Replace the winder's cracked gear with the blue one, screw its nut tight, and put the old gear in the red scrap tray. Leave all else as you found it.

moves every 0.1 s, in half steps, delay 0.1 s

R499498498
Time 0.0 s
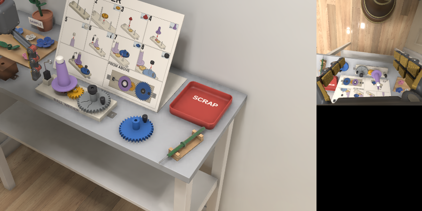C543 R417645434500600500407500537132e359516370

R499498498 B503498500
B510493500
B520487500
B528482500
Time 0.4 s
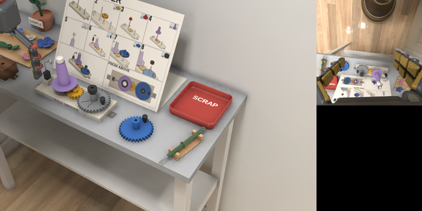C543 R420644436500600500407500537132e363516373

B534478500
B536476500
B535476500
B531479500
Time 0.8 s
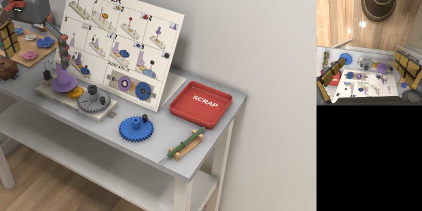C543 R433645446500600499407500537132e373516381

B524484500
B514491500
hold
hold
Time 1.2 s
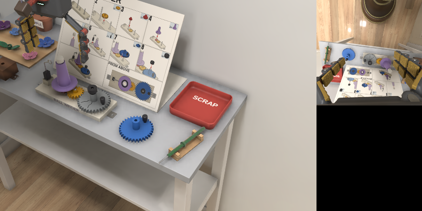C543 R441645451499600499407500537132e382516386

hold
hold
hold
hold
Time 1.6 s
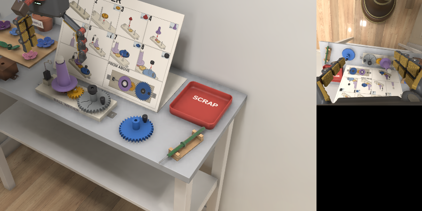C543 R441645451500600500407500537132e383516387

hold
hold
R502504507500526500460
R507512521500554500460
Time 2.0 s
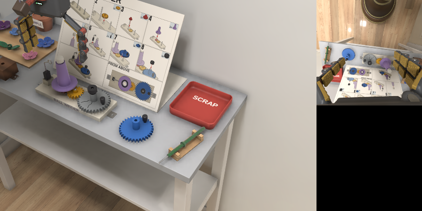C543 R441645451500600500409500542132e383516387

R513524535500582500460
R519530545500600500500
R521534550500608500500
R521536552502608499460
